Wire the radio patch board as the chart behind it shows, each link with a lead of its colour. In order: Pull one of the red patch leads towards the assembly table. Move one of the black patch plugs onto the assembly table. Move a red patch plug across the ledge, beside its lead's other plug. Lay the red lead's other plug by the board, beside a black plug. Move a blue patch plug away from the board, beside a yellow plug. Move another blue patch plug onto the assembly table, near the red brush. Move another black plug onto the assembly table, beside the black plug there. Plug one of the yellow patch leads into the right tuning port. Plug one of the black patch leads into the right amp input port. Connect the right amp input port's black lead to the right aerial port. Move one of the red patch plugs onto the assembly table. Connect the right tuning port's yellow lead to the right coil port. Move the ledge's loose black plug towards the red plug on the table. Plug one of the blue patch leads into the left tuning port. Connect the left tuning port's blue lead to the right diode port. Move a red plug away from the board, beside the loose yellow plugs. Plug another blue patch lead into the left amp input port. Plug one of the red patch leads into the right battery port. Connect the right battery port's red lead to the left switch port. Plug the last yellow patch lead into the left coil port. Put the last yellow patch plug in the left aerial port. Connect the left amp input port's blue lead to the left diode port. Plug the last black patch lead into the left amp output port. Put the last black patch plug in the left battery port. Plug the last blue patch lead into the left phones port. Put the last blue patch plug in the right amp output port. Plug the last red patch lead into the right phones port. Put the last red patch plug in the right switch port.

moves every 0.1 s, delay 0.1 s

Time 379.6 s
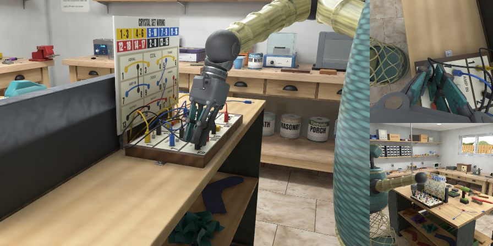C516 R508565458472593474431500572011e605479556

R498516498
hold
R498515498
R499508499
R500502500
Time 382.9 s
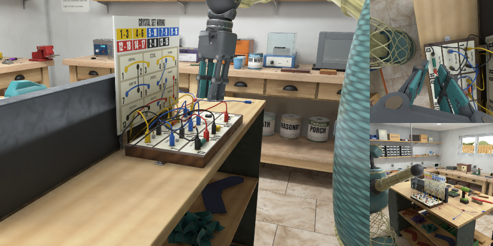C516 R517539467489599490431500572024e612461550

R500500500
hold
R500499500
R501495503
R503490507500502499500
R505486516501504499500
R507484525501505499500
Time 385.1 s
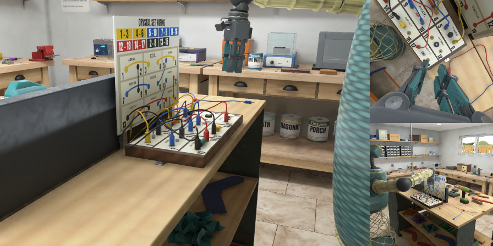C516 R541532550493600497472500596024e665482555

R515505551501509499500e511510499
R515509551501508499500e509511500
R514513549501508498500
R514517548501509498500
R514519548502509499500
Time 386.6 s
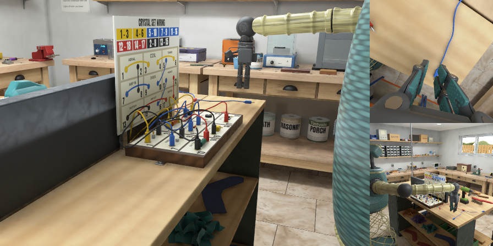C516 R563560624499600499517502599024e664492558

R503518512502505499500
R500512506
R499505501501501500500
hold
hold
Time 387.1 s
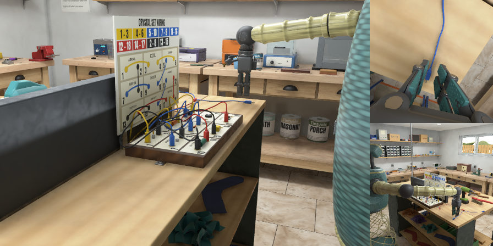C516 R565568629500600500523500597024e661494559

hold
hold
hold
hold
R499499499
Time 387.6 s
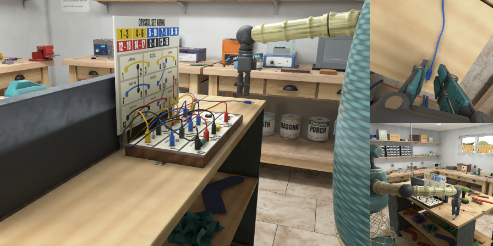C516 R564567629500600500523500597024e661494558

hold
R500499500
hold
hold
R500501498
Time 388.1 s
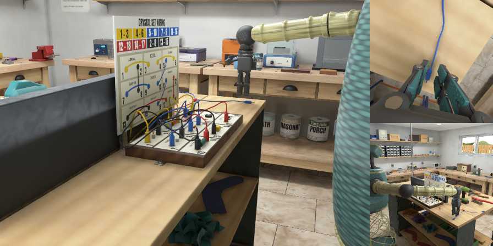C516 R564567629500600500523500597024e661494559

R500505498
R501511499
R501515499
R501517499e500508501
R500516498
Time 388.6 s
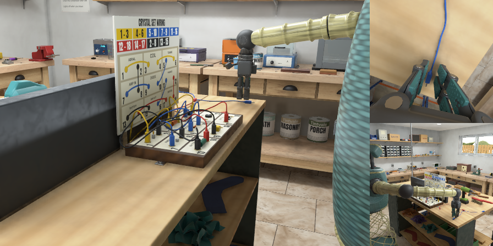C516 R565573629500600500523500597024e661495559

R500511499
R499506499
hold
hold
R500503499500500500485
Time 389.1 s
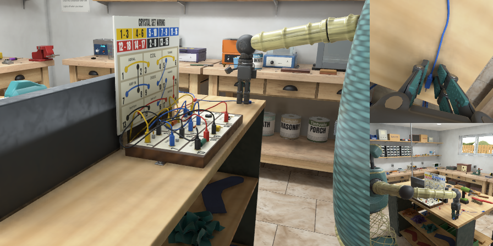C516 R565576629500600500523500597023e661497559

hold
hold
hold
hold
hold
R500497500500500500494
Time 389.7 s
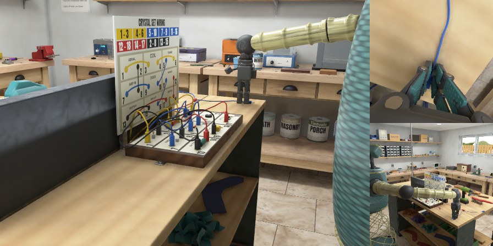C516 R565577628500600500523500597011e661497559

R500490499500501500494
R501476496501504502494
R502463493501508504500
R504452490502513506500e526497492
R505449487503516507500e530500491
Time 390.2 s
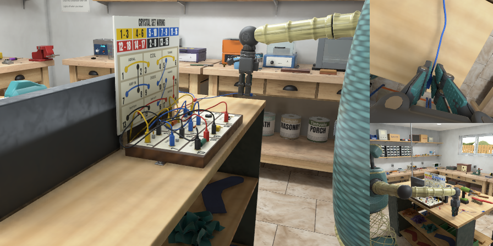C516 R566563627495600502534500594011e668495557

R503450483504518508500
R500453479504518508500
R495462470504518508500
R490471461505518507500
R486477455506518507500
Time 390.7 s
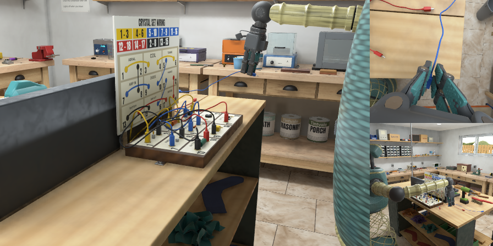C516 R566542615483598513561500579011e680495553

R484482452506518507500
R483492452506518506500
R482502454506518505500
R481516457507518505500e499504501
R481526461508518505500e493504504
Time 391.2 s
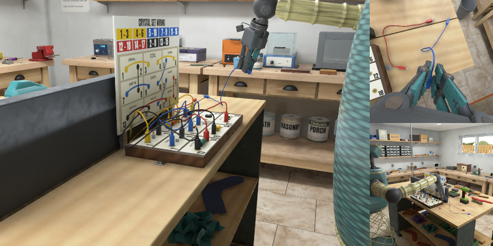C516 R557538588480592534586499551011e686497550

R483532463508518504500
R483534463508518504500
R483535462508519503500
R483533462508518503506
R487533468507515502500
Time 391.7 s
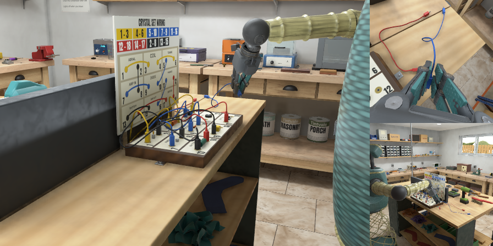C516 R549555571488585552597500523011e677494554

R492531475506512501500
R497524483503508500500
R499514487500504500500e488503504
R501503489497501500500
R501495490494500500500
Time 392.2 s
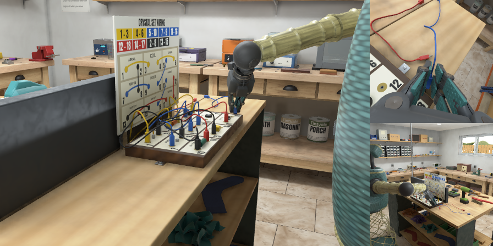C516 R546567560496581559600500507011e660491558

R500492489491500500500
R500491487489500499500
R500492487489500499500
R499493487489500500500
R499494489490500500500
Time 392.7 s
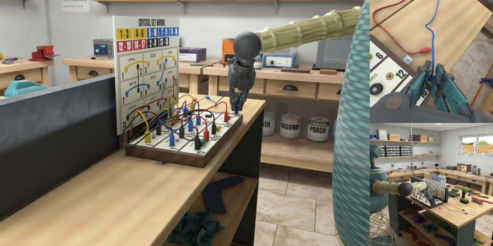C516 R546564555497589546600500507012e662490558

R499494491492499500500
R500491496
R499485499498498500490
R498472500499495500500
R496461499500490500500
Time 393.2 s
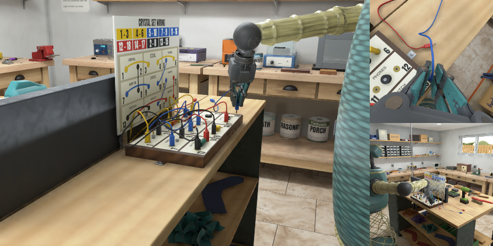C516 R546559552496593537600500509011e664489557

R495454497500485500500e509492495
R493450496500482500500e509492495
R489453492500480500500e504490496
R483460487500479500500e496488498
R473474479500479500500e484486501
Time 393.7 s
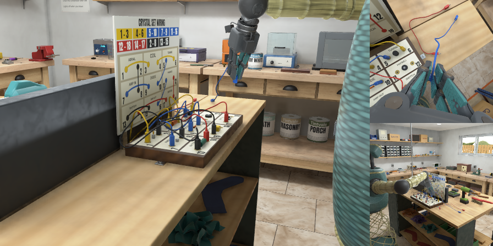C516 R541533549484593534590500543011e668483554

R465488474500479500500e475485503
R464501473500479500500e473489504
R468511475500479500500
R478523482500479501500
R487532490500479501500
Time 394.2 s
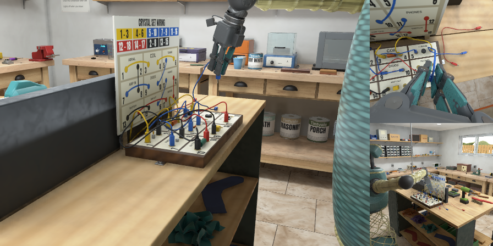C516 R525534536473593526567499574011e656478556

R493538495499479501500
R495540496499480501500e505521504
R497539497500483500500e503520504
R497534497500486500500e501515503
R496524497500491500500e497508502
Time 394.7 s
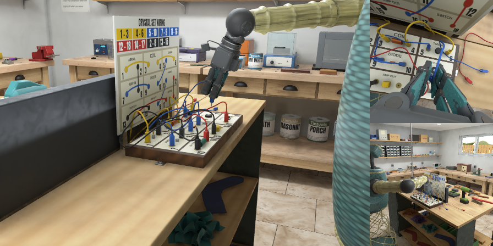C516 R522552534466593516541500591011e657486558

R494515496e493503502
R490507495e490500503
R488503495500500500500
R490500496
R494500497
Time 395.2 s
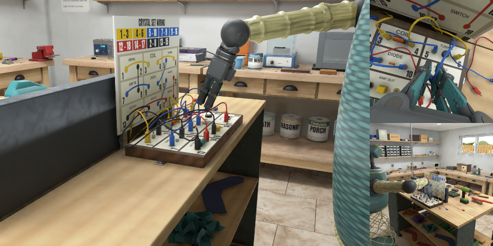C516 R517558532465593514536500593011e651487559

R497499498
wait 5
R500500500
hold
hold
R500500499
hold
hold
R500503500497500496500
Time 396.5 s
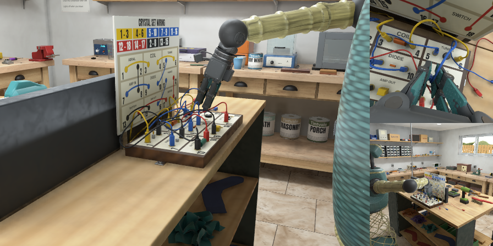C516 R516558532465593514536500593011e650487559

R500505501495500492500
R499505500
R499504500499500498500
R501505499
R500507499
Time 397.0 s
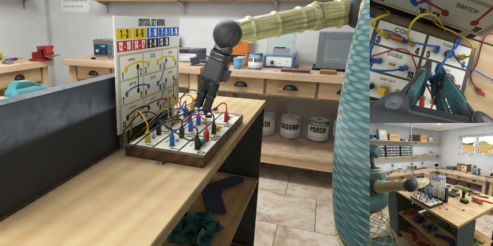C516 R517561532472596509536502593011e647486559

R499506500
R500503500
hold
hold
R500504499
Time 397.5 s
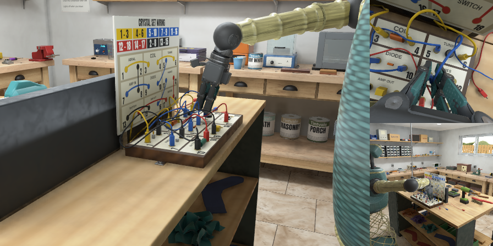C516 R516562532472596509536502593011e647486560

R499508499
R499510499
R499511500
R499513500
R499513500
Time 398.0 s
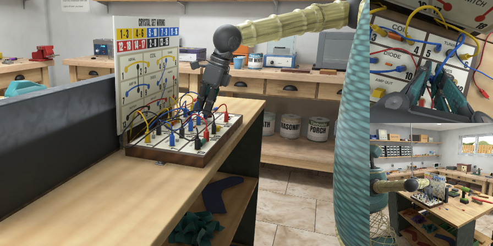C516 R516564532472596510536501593011e646486560

R499512500
R499511500
R500506500
R500501499e501503500
R500500499e500503500
R500499499e500502500
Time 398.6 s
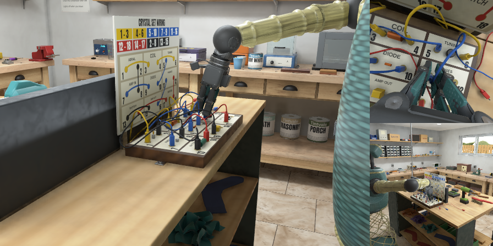C516 R516564532472596509536501593011e646487560

hold
hold
R500499499500500500513
hold
hold
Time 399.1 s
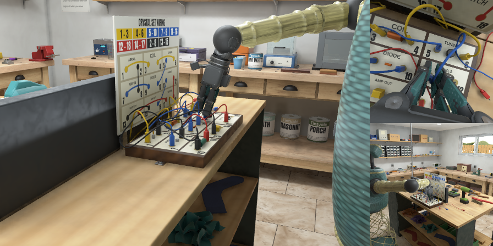C516 R516564532472596509536501593017e646487560

hold
R500497500
R501493499
R503487498
R504480497501500499500
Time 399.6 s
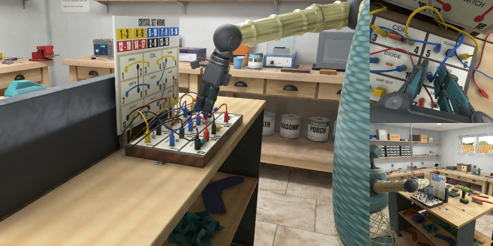C516 R517563532472596509536501593024e647487560

R507475496501500498500
R511473495499500497500
R515470494498500494500e507492497
R517466493497500491500
R514468494497500491500
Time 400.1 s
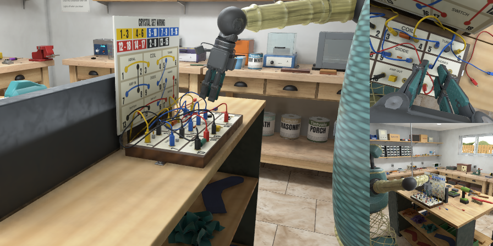C516 R523548530478597508536500593024e651481558

R508474496497500493500
R504484498498500496500
R501493499
hold
R499500500
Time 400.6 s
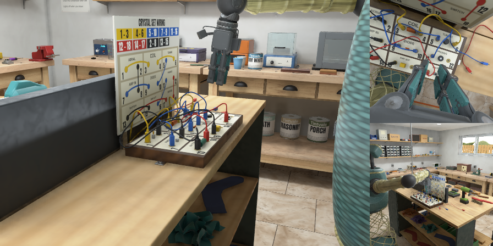C516 R526538528486599505536500593024e650477557

hold
hold
R500495503500497499500
R501490507500494499500
R501486515500488499500e505502500
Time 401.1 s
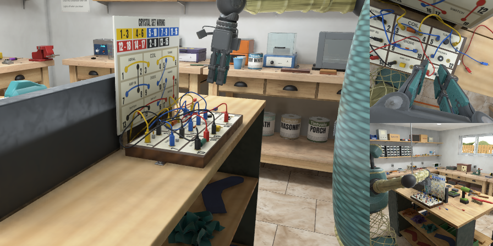C516 R526537529487599504533500594024e651477556

R502485524500483499500e506506501
R503487535500478498500e507507501
R504490543500474497500e506507501
R504496548500473497500e503509502
R504501550500473498500
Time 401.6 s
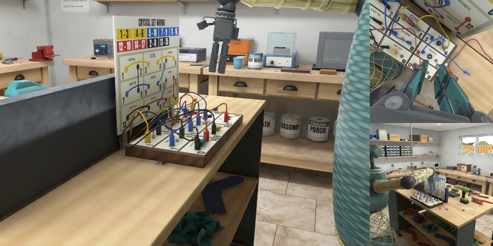C516 R528531544489599500501500600024e653479557

R504506550501472498500
R504510548502472498500
R503517544502472498500
R503526538502473498500e493512504
R502535532503473498500e494514504
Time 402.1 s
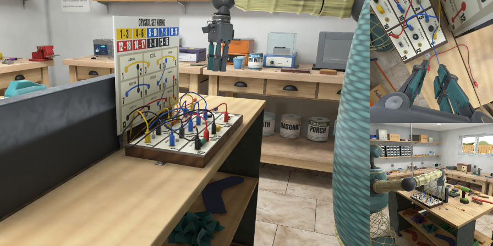C516 R529535570494600496451501587024e652483558

R502541527503472498500e494515504
R502543522503472499500e494514504
R501542517503473499500e496513503
R501537513502476499500e494512503
R500531509502480499500e497510502
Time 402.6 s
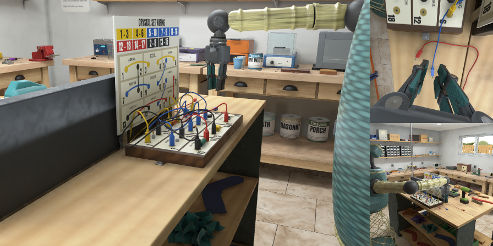C516 R531556585499600498415500552024e649491560

R500522505502486500500e499506501
R500514502502491500500e499505501
R500505501501495500500
hold
hold
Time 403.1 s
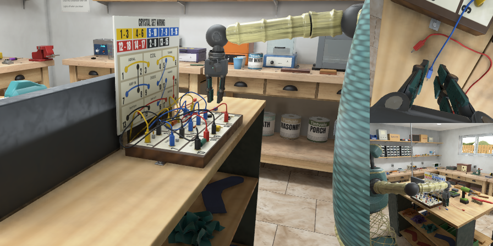C516 R531567588500600500405500530024e647494561

hold
R500502498500501500500
R499506498
R499511498500501500500
R499514498
R499515498500501500500
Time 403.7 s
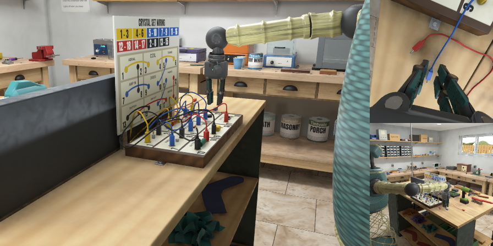C516 R530570588500600500405500532024e646495561

R499514498
R499511499
R500507499
R500503499
hold
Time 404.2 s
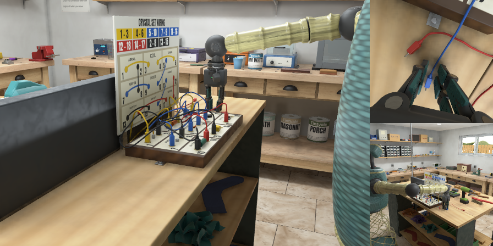C516 R530576587500600500405500532024e646496561

hold
R500500499500501500485
hold
hold
hold
hold
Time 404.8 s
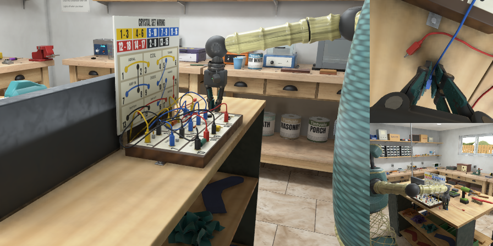C516 R530577587500600500406500533011e646496561

R500499500500500500497
hold
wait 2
R500495499500500500494
R500490499500501500494
R501484497499507501494
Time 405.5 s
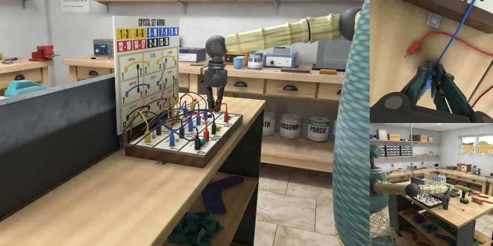C516 R530576587500600500406500533011e646496561

R501481495498513501500e506499499
R502482493497521502500
R503486492496527502500
R504487492495529503500
R504487492495529504500
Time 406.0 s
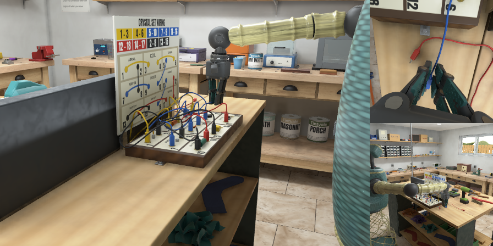C516 R532567584496600495423500564011e651494560

R504487492496530505500e519503497
R504487491497530505500e520506497
R504488491498530505500
R504489491498530505500
R505491490498530506500
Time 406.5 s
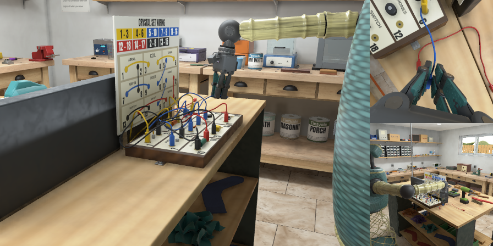C516 R534561581485599495463499593011e660496559

R506493489499530506500
R507497489500530506500
R507498488500530506500
R508499487501530506500e519507494
R509499487502530505500e516508495
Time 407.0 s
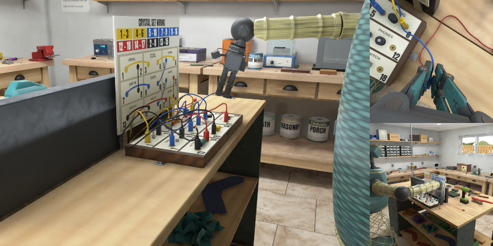C516 R537559575473596505518500598011e672497556

R508500488502530505500e513505496
R508500488502531505500e509502497
R508500488503530504500e503503499
R508500488504530503500
R507502489505530503500
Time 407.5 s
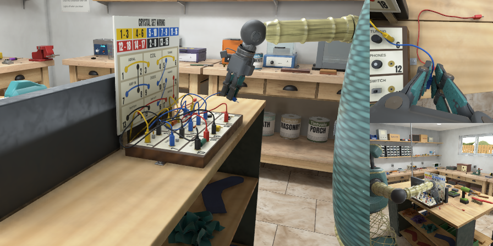C516 R542558569473593525568500573011e678500554

R506505490505531503506
R505508491505531502500
R504511492505529501500
R503513492504524501500
R503514492504519501500
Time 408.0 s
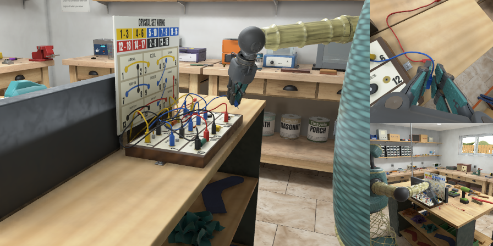C516 R546563564490588546598500522011e668497557

R502511491502512500500
R501507491
R500500490498501500500
R500494490496500500500
R500492486494500500500
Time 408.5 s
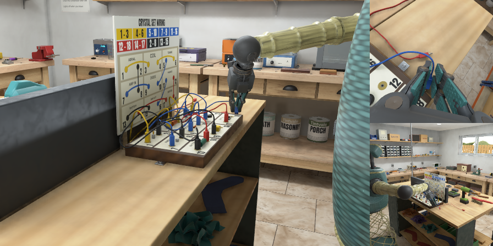C516 R547567560496587549600500507011e664496558

R500491485493500500500
R500492485494500500500
R500494487494500499500e500500500
R499495490494500500500e501502500
R499494492495500500500
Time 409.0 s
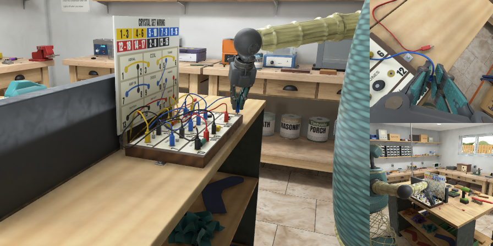C516 R547563554497591541600500507012e665495558

R499488495
R499480497499500500490
R498468498
R498458497
R497450495e498486498
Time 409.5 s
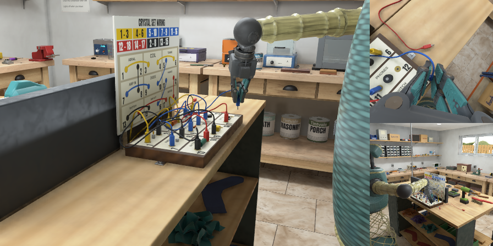C516 R547552552497593537600500507011e665491557

R496448492e495484498
R494455484e490482499
R491465475
R487481463
R484492453
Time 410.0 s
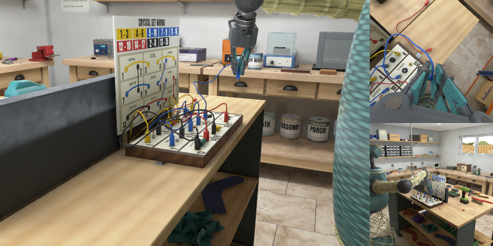C516 R544530543497593538600500507011e659481556

R484499448e467482502
R483500447e462483501
R483501448e459480499
R484503449e459481498
R487511458e463488498
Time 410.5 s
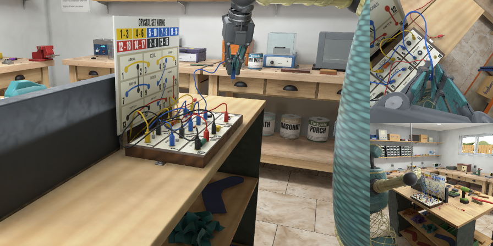C516 R536529519497592538600500507011e642472556

R490521469e470496500
R494531482e478505502
R497538491e484513504
R498540495e488516505
R498538496e489516505
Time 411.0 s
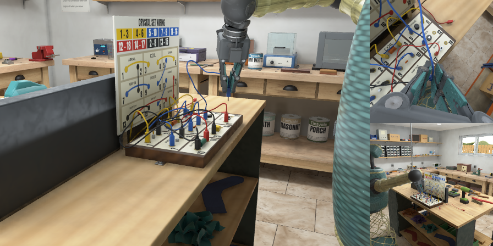C516 R532543504498593538600499507011e626473557

R498533497e490513504
R498525500e493511503
R497516505
R496508509
R495502512
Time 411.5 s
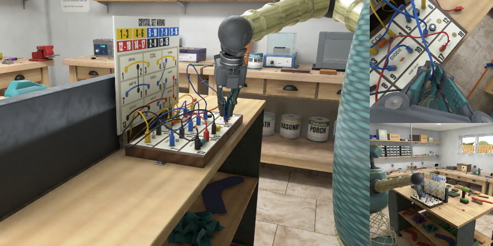C516 R531557504498593538600500507011e622478558

R495500512
R495499510
R497499506
hold
R500500500
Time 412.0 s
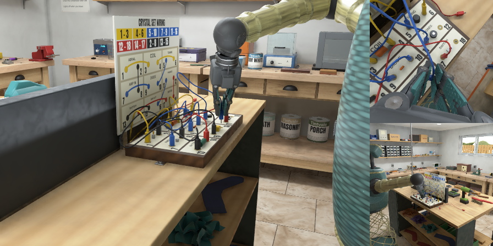C516 R528557510498593537600500507011e624479558

hold
hold
hold
R499503500501500502500
R499507500501500503500
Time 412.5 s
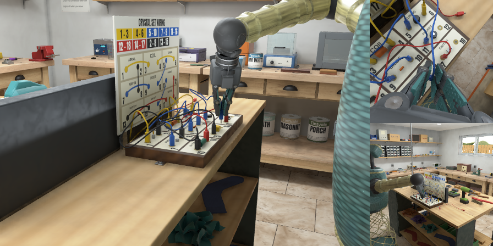C516 R528558510498593537600500507011e624479558

R500507499
R500504499500500501500e502506502
R500504500
R500504500
R500503500
